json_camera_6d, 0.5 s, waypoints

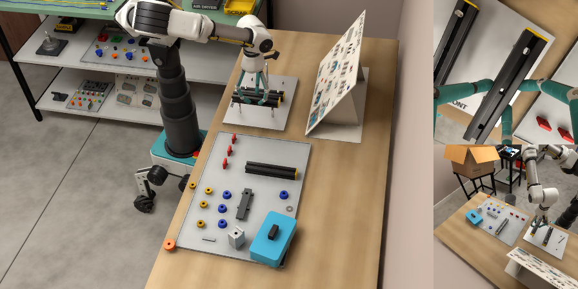R 137 -162 1889, 10 69 72, -27 71 -65, 34, tips 0 -25 200, 19 13 200, -19 13 199. Base. Camera 1375, -9 -68 -72
{"arm": {"position": [0.137, -0.162, 1.889], "rotation": [0.957, 0.136, -0.257, -0.275, 0.711, -0.647], "gripper": 0.034, "thumb": [0.000, -0.025, 0.200], "index": [0.019, 0.013, 0.200], "middle": [-0.019, 0.013, 0.199]}, "base": [0.000, 0.000, 0.000]}

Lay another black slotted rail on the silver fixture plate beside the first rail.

{"arm": {"position": [0.135, -0.165, 1.895], "rotation": [0.957, 0.137, -0.256, -0.274, 0.717, -0.641], "gripper": 0.019, "thumb": [0.000, -0.006, 0.195], "index": [0.013, 0.000, 0.197], "middle": [-0.013, 0.000, 0.196]}, "base": [0.000, 0.000, 0.000]}
